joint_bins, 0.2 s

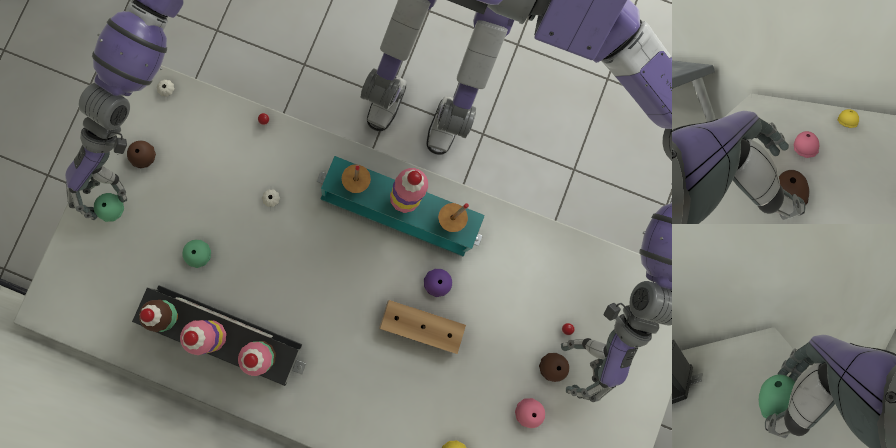R joints 89 62 -75 55 95 -22 37, 648 -505 805, 38 43 -82, 75 -66 0, 50, tips 15 14 125, 24 78 126, 6 79 125, -10 40 59. L joints 72 68 -52 68 96 -29 26, 607 466 813, 28 -50 -82, -87 -50 0, 65, tips 15 -7 125, 24 -87 125, 6 -88 125, -10 -40 66. Torso joints 373. Base. Camera 695 16 2256, -12 -5 -99, -37 93 0

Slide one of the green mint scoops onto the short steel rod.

134 142 122 156 146 122 105 94 128 128 128 128 128 128 128 128 128 128 128 128 128 128 128 128 128 128 128 175 128 128 128 128 128 128 128 128 128 128 128 128 128 128 128 128
